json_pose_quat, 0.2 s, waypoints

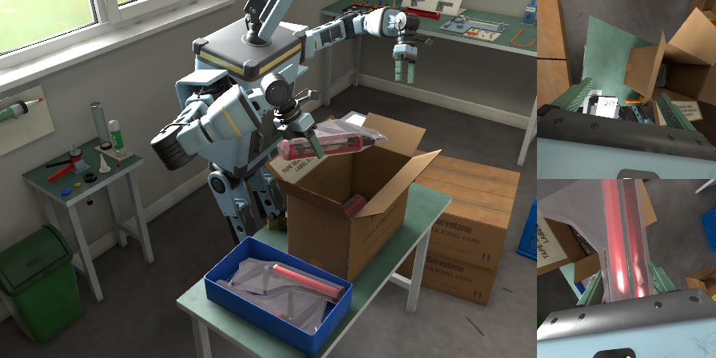R 421 -334 533, 36 23 -90, 91 -30 29, 68. L 424 394 460, 22 -42 -88, -10 -91 41, 110. Base. Camera 1005 -1401 1293, -46 68 -57, 84 54 -3
{"right": {"position": [0.421, -0.334, 0.533], "rotation": [0.019, 0.777, 0.591, 0.217], "gripper": 0.068}, "left": {"position": [0.424, 0.394, 0.460], "rotation": [0.214, 0.969, -0.023, 0.120], "gripper": 0.110}, "base": [0.000, 0.000, 0.000]}

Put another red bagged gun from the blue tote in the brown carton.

{"right": {"position": [0.441, -0.285, 0.535], "rotation": [0.012, 0.737, 0.643, 0.208], "gripper": 0.058}, "left": {"position": [0.423, 0.394, 0.460], "rotation": [0.215, 0.969, -0.023, 0.120]}}
